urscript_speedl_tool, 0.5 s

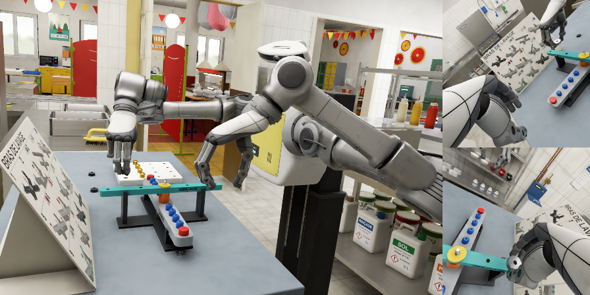R -232 284 903, 0 100 1, 4 1 -100, 21, tips 16 33 134, 26 70 135, 7 71 135, -11 47 60. L 25 221 672, 0 100 0, 99 0 12, 36, tips 14 -24 134, 25 -77 135, 7 -77 135, -11 -77 131. Base. Camera 440, 2 23 97, 100 -9 0

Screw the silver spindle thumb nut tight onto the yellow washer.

speedl(in_tool([0.019, 0.021, -0.002, 0.00, 0.00, 0.00]), a=5) # right
rq_move(239) # right
set_thumb([-0.002, 0.000, 0.000]) # right
set_index([0.000, 0.000, 0.000]) # right
set_middle([0.000, 0.000, 0.000]) # right
set_ring([0.000, 0.000, 0.000]) # right
speedl(in_tool([0.000, 0.000, 0.000, 0.00, 0.00, 0.00]), a=5) # left
rq_move(165) # left
set_thumb([0.000, 0.000, 0.000]) # left
set_index([0.000, 0.000, 0.000]) # left
set_middle([0.000, 0.000, 0.000]) # left
set_ring([0.000, 0.000, 0.000]) # left
set_base([0.000, 0.000, 0.000])
